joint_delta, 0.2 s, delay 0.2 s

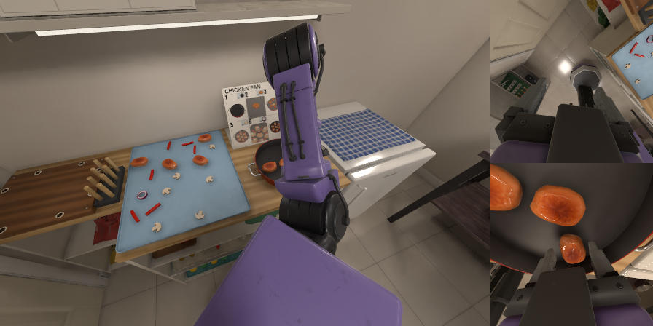R joints 144 25 -66 115 36 -42 -69, 163 -599 45, -17 3 -98, -17 -99 0, 65. L joints 151 44 50 78 -2 -135 75, 492 319 406, 0 0 -100, 0 -100 0, 94. Torso joints 748. Base. Head -54 49. Camera 96 -64 612, 39 -54 -75, -81 -58 0

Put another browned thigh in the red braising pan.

R514376558526537433579510 L499499500500499501500500 B500500500
